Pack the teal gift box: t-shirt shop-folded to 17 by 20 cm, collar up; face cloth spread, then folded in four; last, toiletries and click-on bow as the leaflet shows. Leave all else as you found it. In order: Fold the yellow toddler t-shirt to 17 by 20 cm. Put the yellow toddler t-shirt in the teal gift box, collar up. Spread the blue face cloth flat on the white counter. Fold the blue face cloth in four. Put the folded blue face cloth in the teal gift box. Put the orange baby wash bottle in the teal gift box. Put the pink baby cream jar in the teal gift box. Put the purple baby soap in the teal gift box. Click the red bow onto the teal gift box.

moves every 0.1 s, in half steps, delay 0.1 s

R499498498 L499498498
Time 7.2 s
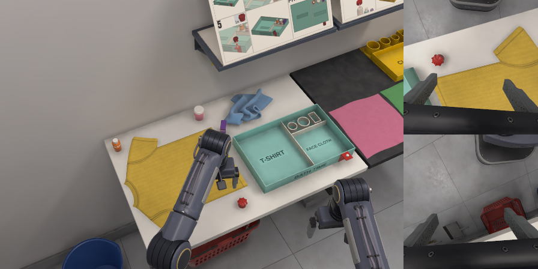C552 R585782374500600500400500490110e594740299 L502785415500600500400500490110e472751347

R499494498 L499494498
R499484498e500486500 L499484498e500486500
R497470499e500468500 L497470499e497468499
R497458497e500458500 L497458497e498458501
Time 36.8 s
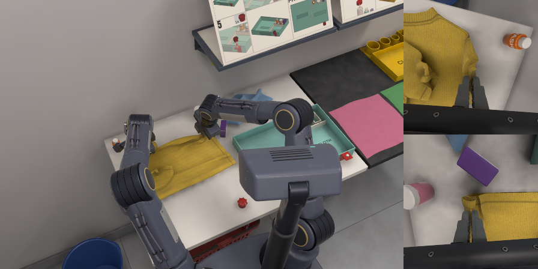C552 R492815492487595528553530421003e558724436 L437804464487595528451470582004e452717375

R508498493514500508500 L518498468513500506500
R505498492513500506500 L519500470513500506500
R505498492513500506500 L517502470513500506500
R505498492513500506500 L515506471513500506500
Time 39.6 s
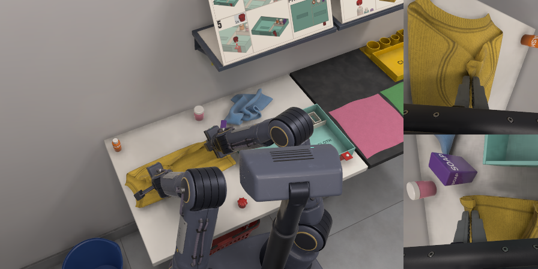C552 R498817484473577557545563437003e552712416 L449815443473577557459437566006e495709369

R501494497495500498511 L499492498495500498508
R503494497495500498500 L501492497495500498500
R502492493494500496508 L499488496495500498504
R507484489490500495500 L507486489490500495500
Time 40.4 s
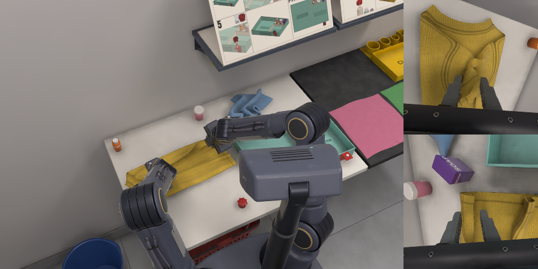C552 R499811481479587545549549428030e565713421 L450810440479587544455451574030e461707355

R506466481472504489516 L498470490474502488516
R501466478472504489500 L491470493472502487500
R496468478472504489516 L485468493472504489516
R494464477472504487500 L478466491474504488500
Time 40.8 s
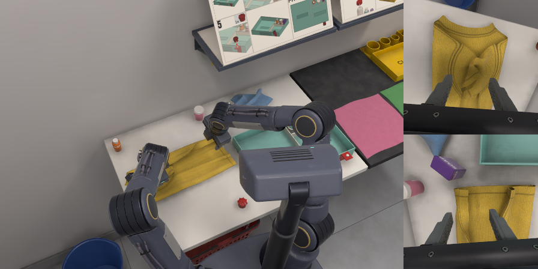C552 R501804476487595528551530419060e568713423 L449803437487595527452470583060e456708354

R489464476472504487516 L474468493474502488516
R485462478474504488500 L469466497472502487500
R483464478475504490500 L468466501474502488500
R491478486485502493500 L478478499485500493500
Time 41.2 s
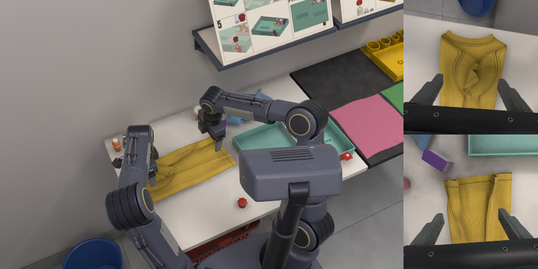C552 R498796472497600507550508414090e564716427 L443796436497600507452492588090e453710359

R498492494
hold
R504498499500500500500
hold
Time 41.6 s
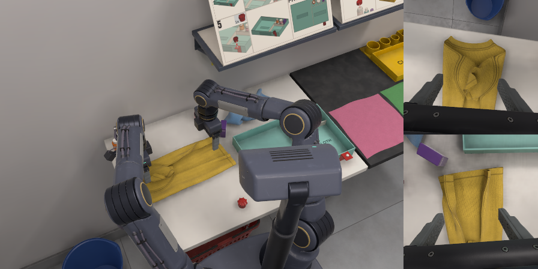C552 R497793470500600500549500413090e561717428 L441793436500600500452500588090e452712362

R503504501500500500481 L502506499500500500506
R507536506 L503538503
R513570512500502500462 L503572507500500500512
R516582513 L503582509
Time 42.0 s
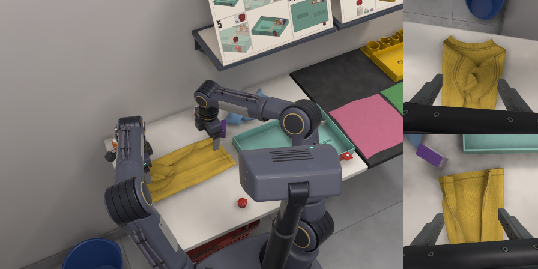C552 R497796470500600500549500413090e561718429 L441796437500600500452500588090e452712363

R514570510500502500460 L505570507500500500506
R510558505 L503558503
R506548504501502502500 L501546502
R503538501 L502536499
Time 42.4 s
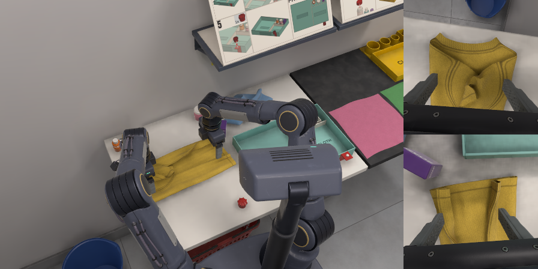C552 R500812473501600500548499412090e560722433 L441813439500600499452501588108e450716371

R502530499500500500490 L502526499
R502522499500500500490 L501520497
R502514499500500500490 L501512497
R501506497500500500490 L502504499
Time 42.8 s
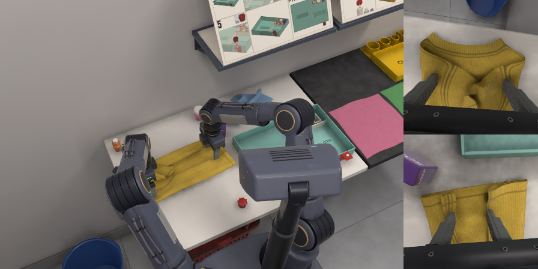C552 R500820474500600500548500412053e558724436 L441819439500600500452501588108e449718374

R501506497500500500490
R501506497500500500490
R501504497499500498490
R501506497499500498490
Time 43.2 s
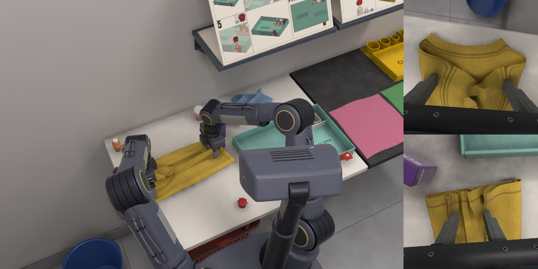C552 R500820474500600500548500412046e558724436 L442820439500600500452500588108e449718374

R501506497500500500490
R503504497500500500490
hold
hold
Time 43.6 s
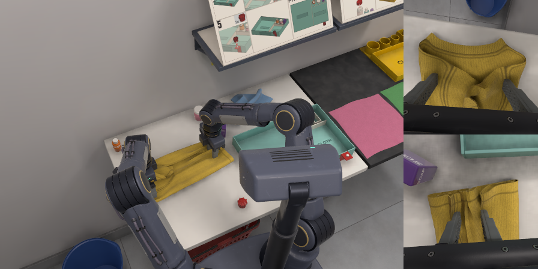C552 R500820474500600501548501412032e558724436 L442820439500600500452500588108e449718374

R501506497500500500490
hold
hold
hold
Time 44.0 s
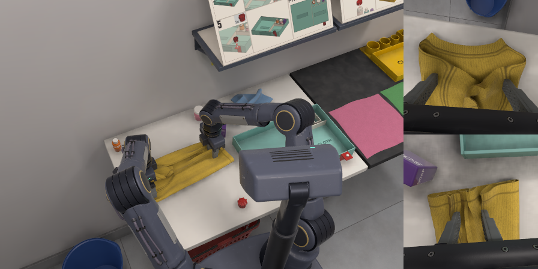C552 R500820474500600501547501412033e558724435 L442820439500600500452500588108e449718374

R503504497497500499506
hold
hold
R503504497500500500500 L501502497
hold
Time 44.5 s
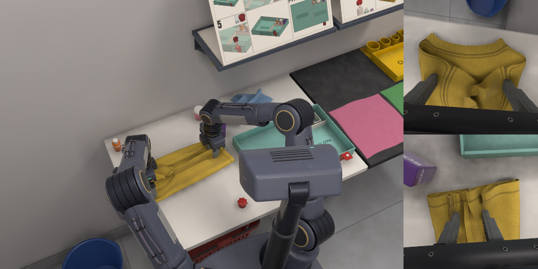C552 R500820474500600500547500412039e558724436 L442820439500600500452500588108e449718374

hold
R501504497500500500506
R502504495
hold
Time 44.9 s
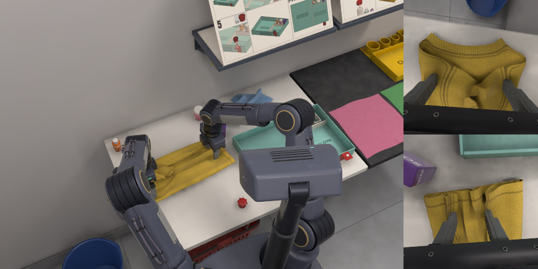C552 R500820474500600501547501412045e558724436 L442820439500600500452500588108e449718374

hold
R503504497499500498506
R502504495
hold
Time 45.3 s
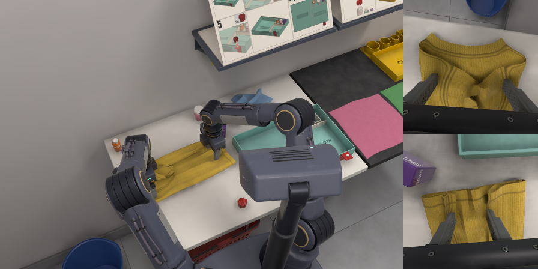C552 R501820473500600501547501412051e558724435 L442820439500600500452500588108e449718374

hold
R501504497498500501506
R502504495
hold
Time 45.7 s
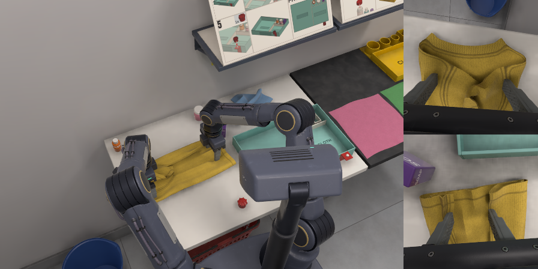C552 R501820473500600500547500412057e558724435 L442820439500600500452500588108e449718374

hold
R503504497499500498506
hold
hold
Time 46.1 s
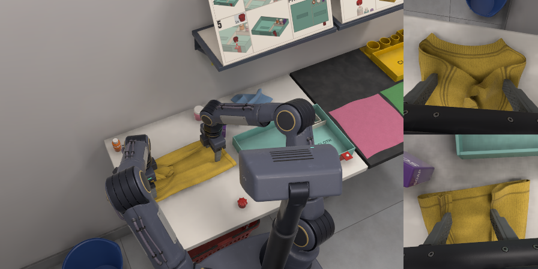C552 R501820473500600500547500412063e559723435 L442820439500600500452500588108e449718374

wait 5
R499504498500494500500 L504502492500496500500
R497504499500490500500 L507502485500492500500
R494504502500488500500 L509502479500490500500
R493504505500488500500 L509504479500488500500
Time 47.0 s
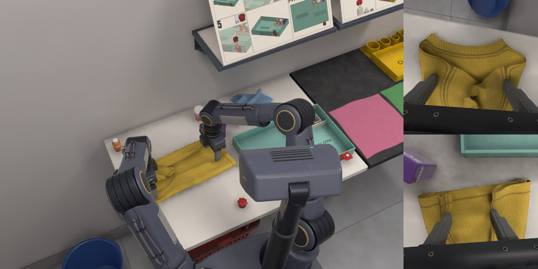C552 R500820473500600500551500414063e558724435 L442820437500600500449500586108e450717373

R493504505500488500500 L511504477500486500500
R493504505500486500500 L512502476498486501500
R491504503500484500500 L514502474498486501500
R489504504500484500500 L516504473500484500500
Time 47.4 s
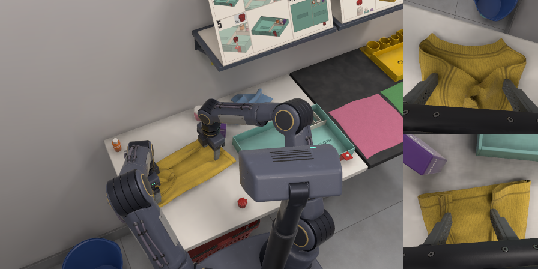C552 R498820474500600500559500419063e558725437 L444820433500600500441500580108e451715370

R489504504500482500500 L516502473500482500500
R489504504500482500500 L517502472500482500500
R486504503500482500500 L519504471500482500500
R484504502500480500500 L519502471500482500500
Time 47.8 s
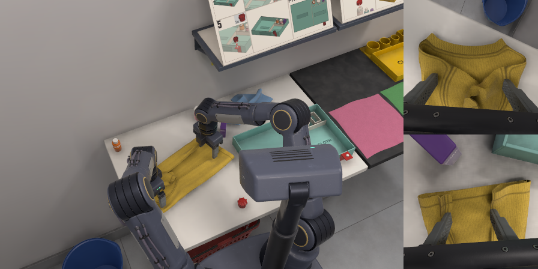C552 R496820476500600500569500428063e556727438 L448820427500600500431500572108e453713366

R484504502500478500500 L521502471500480500500
R484504502500478500500 L523504470500478500500
R482504503500478500500 L526502471500478500500
R480504503500478500500 L526502471498478501500
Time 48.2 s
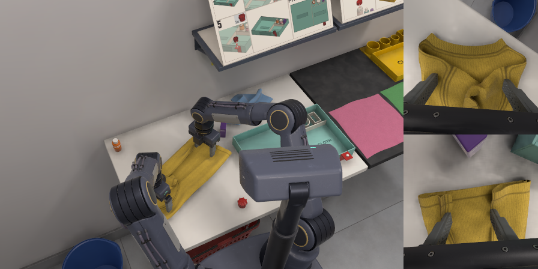C552 R492820476500600501579500439063e554729440 L452820422500600501421500561108e455711362

R481504501500478500500 L526504471498478501500
R481504501500478500500 L526502473500480500500
R487504499498486501500 L517502483500486500500
hold
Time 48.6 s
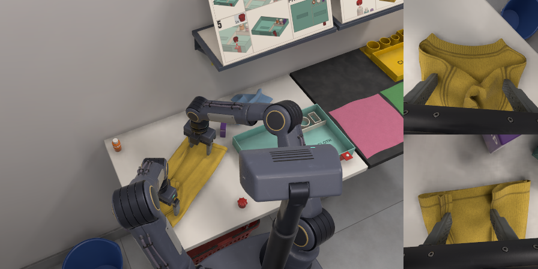C552 R488820477500600501588500452063e552731441 L457820417500600500412500548108e457709358

R499504498500498500500 L503504497
hold
hold
hold
R493504498500490500500 L513502489500490500500
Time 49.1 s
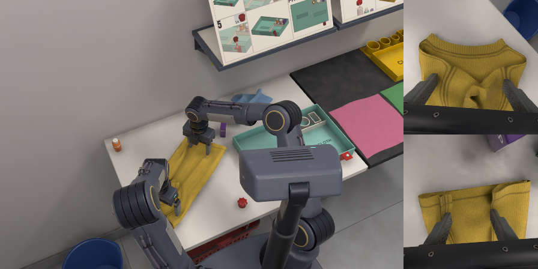C552 R488820477500600500588500453063e552732441 L457820416500600500412500547108e457708358

R482504498500480500500 L527502479500480500500
R478504498500476500500 L532502477500478500500
R478504498500476500500 L533502479500476500500
R478504498500476500500 L534502481500476500500
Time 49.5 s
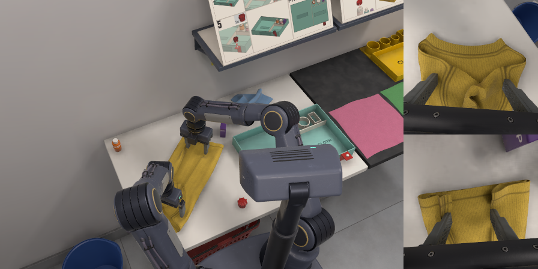C552 R485820477500600501593500463063e550733442 L461820413500600500407500537108e459707356

R480504497500476500500 L534502483500476500500
R480504497500476500500 L535504485500476500500
R480504497500476500500 L537502486499476498500
R480504497500476500500 L536502489499478498500
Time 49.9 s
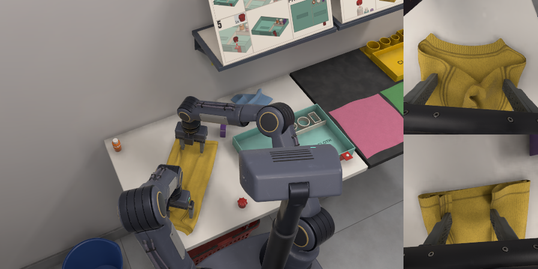C552 R481820477500600501598500480063e547736443 L468820410500600500402500520108e462706354

R481504494500476500500 L535504491500478500500
R481504494498476501500 L538502492498478501500
R481504494498478501500 L536502493498478501500
R480504492500478500500 L533504496500478500500
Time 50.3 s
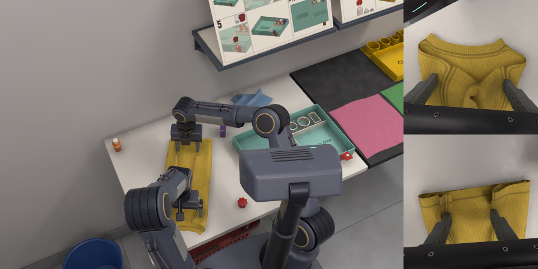C552 R477820477500600500600500497063e544738444 L476820409500600500400500503108e465706354

R479504491500478500500 L531502497499480498500
R480504492500480500500 L531502497499480498500
R482504492500480500500 L530504500500480500500
R484504491500480500500 L528502500500482500500
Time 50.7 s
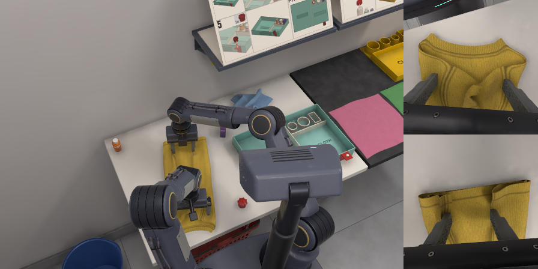C552 R472820476500600500599500513063e541740444 L482820409500600500401500487108e468705355

R484504491500482500500 L528502500500482500500
R484504491500482500500 L527504503500482500500
R486504490500484500500 L525502504500484500500e525500510
R488504492500484500500 L523502504500484500500
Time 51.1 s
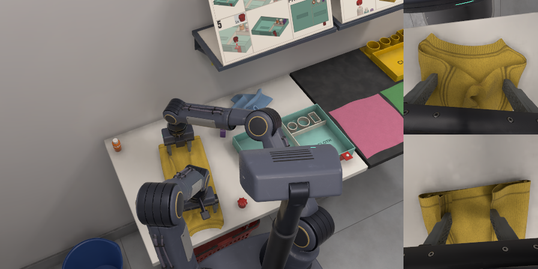C552 R469820475500600500597500526063e539742444 L488820409500600500403500474108e472705357

R488504492500484500500 L524502506500486500500
R488504492500486500500 L521502505500486500500
R490504491499488498500 L518504504500488500500
R491504493499488498500 L517502504500488500500
